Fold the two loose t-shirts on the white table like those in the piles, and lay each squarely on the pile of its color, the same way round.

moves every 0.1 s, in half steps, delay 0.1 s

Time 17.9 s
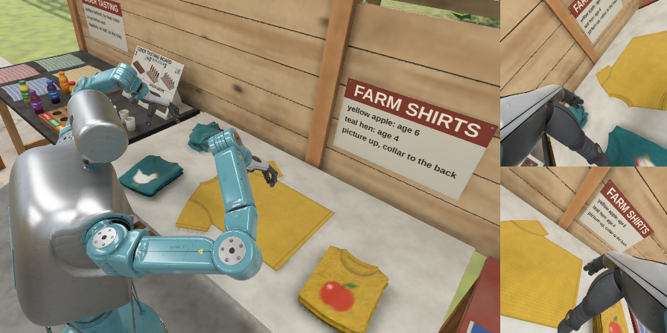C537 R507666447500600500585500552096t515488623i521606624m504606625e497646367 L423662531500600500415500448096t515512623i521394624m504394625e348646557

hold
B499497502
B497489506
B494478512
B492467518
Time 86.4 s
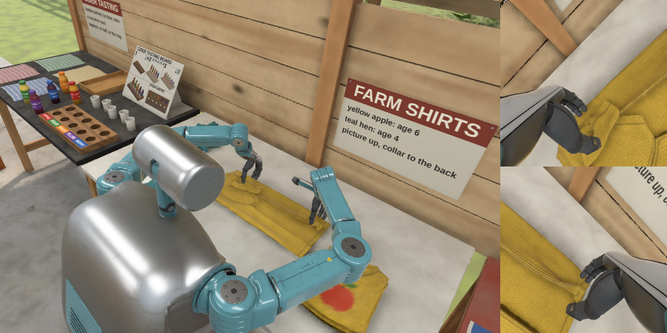C537 R566713464483597481565525572055t515512624i521582625m504582625e563664382 L507713516483597481435475428055t515488624i521418625m504418626e425666507

R498516498 L498518498
R498516498 L498516498
R498514498 L498514498
R498510496 L498510496
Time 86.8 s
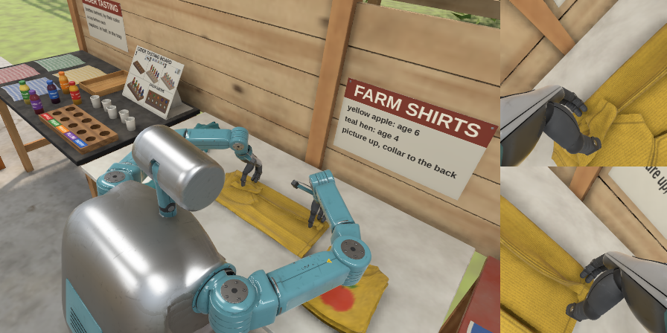C537 R565716463483597481565525572056t515512624i521582625m504582625e563666381 L506717516483597481435475428056t515488624i521418625m504418626e425668507

R498506496 L496504496
R498502494 L494500494
R496502494 L491500493
R494500494 L491500491
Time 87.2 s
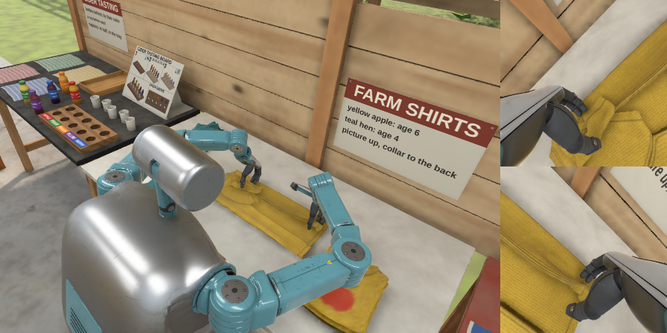C537 R565718463483597481565525572056t515512624i521582625m504582625e563667381 L506718515483597481435475428056t515488624i521418625m504418626e424669507

R494500494 L489500489
R493500492 L487500487
R493500490 L485500485
R493500490 L485500485
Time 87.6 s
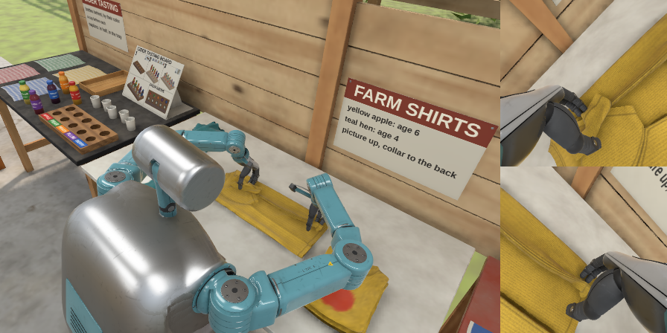C537 R564718461483597481565525571056t515512624i521582625m504582625e564667379 L504718513483597482435475428056t515489624i521418625m504418626e422669507

R493500490 L485502485
R493500490e504492494 L485500485e486494503
R491500493 L485500483e486492503
R491500493 L485500483
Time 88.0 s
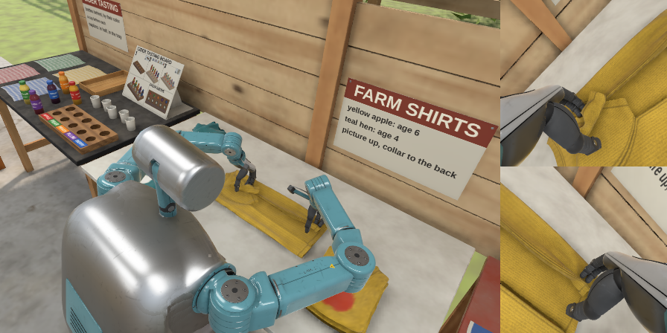C537 R562718459483597481565525571056t515512624i521582625m504582625e565667377 L500718509483597482435475428056t515489624i521418625m504418626e419669508

R493502490 L483500485
R493500490 L485500487
R493500490 L485500485
R493500492 L485500485
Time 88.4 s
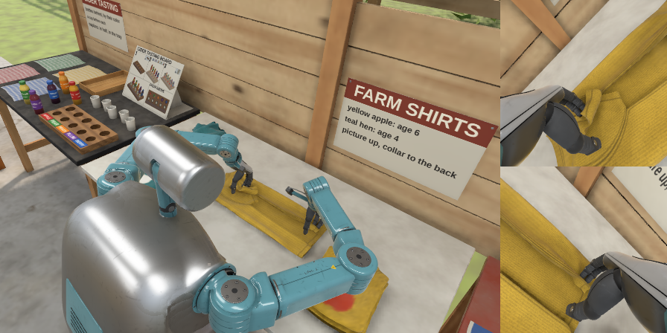C537 R560718457483597481565525572056t515512624i521582625m504582625e566666376 L497718506483597482435475428056t515489624i521418625m504418626e416668508

R493500490 L485500485
R493500490 L485500485
R493502490 L483500483
R493502490 L483500483
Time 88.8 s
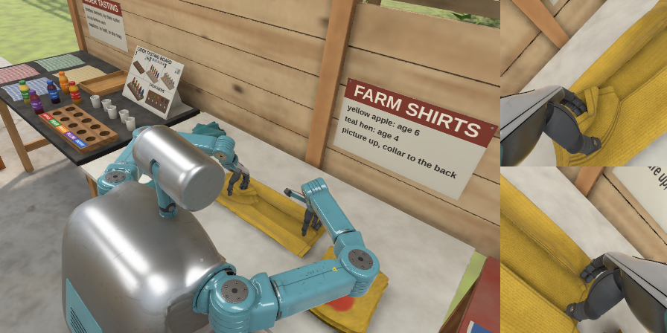C537 R559718455483597481565525572056t515512624i521582625m504582625e566667374 L494718503483597482435475428056t515489624i521418625m504418626e413669508

R491500491 L483500483
R491500491 L485500485
R493500490 L485500485
R493500490 L485500487
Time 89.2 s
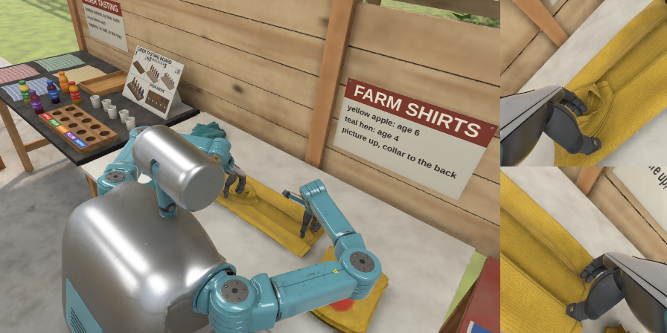C537 R557719453483597481565525572056t515512624i521582625m504582625e567667373 L490718499483597482435475428056t515489624i521418625m504418626e410669508

R493500492 L485500487
R495502492 L485500489
R497502492 L487500491
R495500492 L489498491
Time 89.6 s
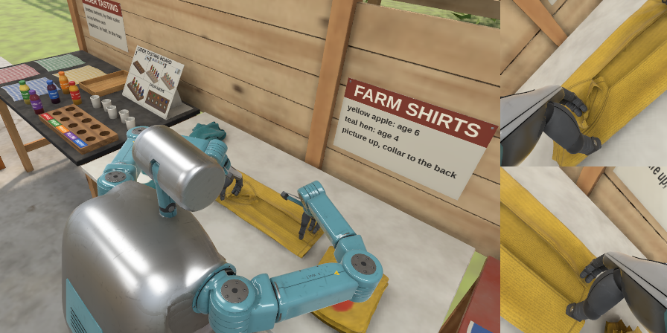C537 R556719451483597481565525572056t515512624i521582625m504582625e567667371 L487718497483597482435475428056t515489624i521418625m504418626e408669508

R495492492 L489492493
R499484492 L488484497
R501474492 L488470499
R501464490 L488460499
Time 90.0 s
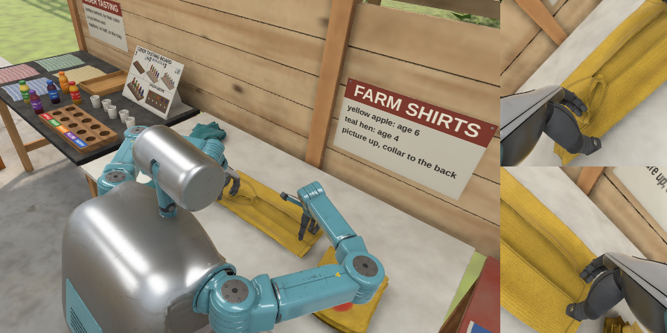C537 R555718450483597481565525572056t515512624i521582625m504582625e568666370 L485717495483597481435475428056t515489624i521418625m504418626e406668508

R501456490 L486454499
R503454490 L486450501e490472501
R503454492e502472494 L488450503
R503458492 L490452503
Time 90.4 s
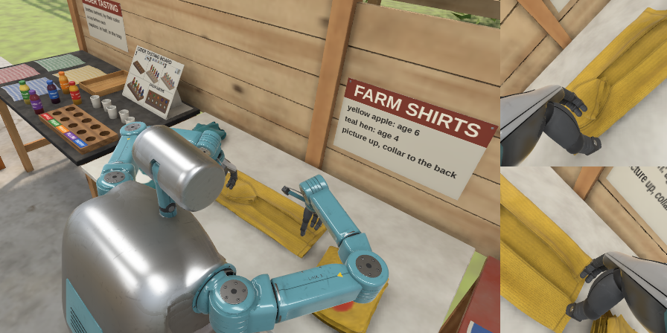C537 R556709448483597482565525572056t515512624i521582625m504582625e568663368 L481707495483597481435475428056t515489624i521418625m504418626e404664508

R502466494 L490462503
R502476496 L492474503
R502486498 L496486500
L500494500
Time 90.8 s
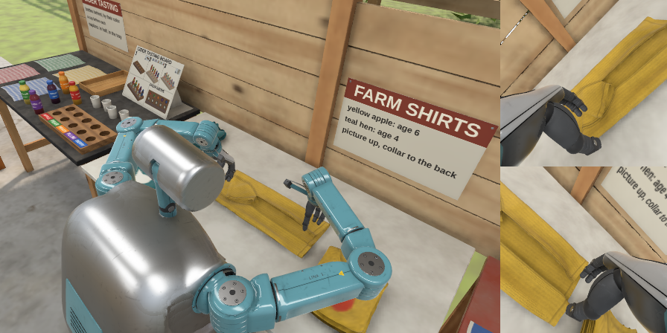C537 R556701446483597481565525572056t515512624i521582625m504582625e568658367 L479699496483597481435475428056t515489624i521418625m504418626e402660508

hold
hold
B500501499
B499510493
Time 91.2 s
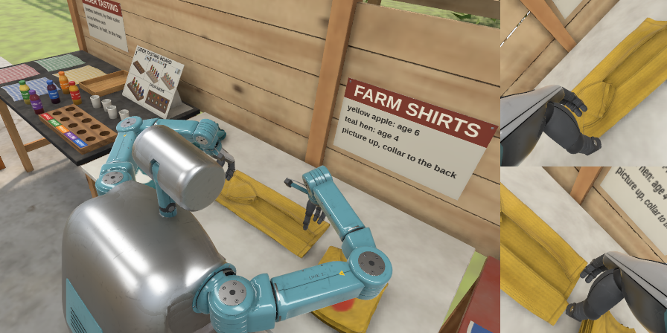C537 R556701446483597481565525571056t515512624i521582625m504582625e569658367 L479698496483597481435475428056t515489624i521418625m504418626e402660508

B497524484
B495537475
B495541472
B496535477
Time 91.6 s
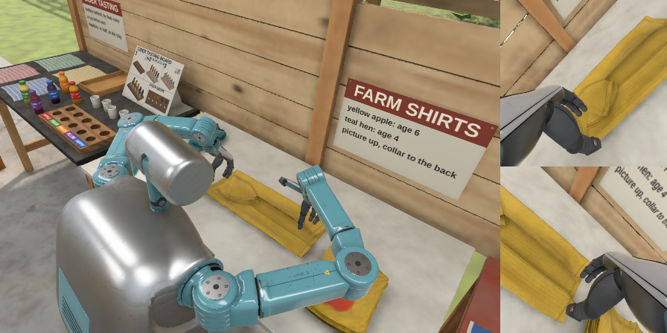C537 R551701446482597482569525568056t515512624i521582625m504582625e561658367 L477698500482597482431475432056t515489624i521418625m504418626e401660515

B498520487
hold
hold
hold
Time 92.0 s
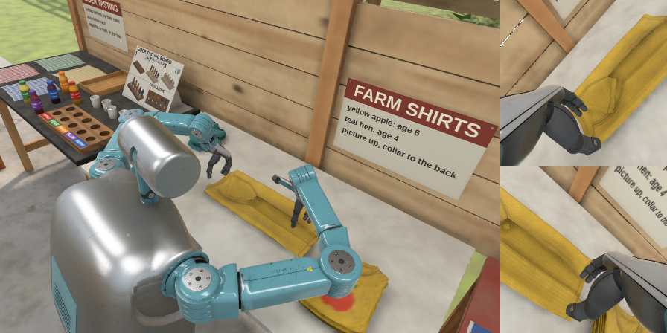C537 R548701447481597483571525565056t515512624i521582625m504582625e553658368 L475699504482597483429475434056t515489624i521418625m504418626e400660523

hold
hold
hold
R489500509502488500500m500499500 L503500508502512496500i500501500m500501500
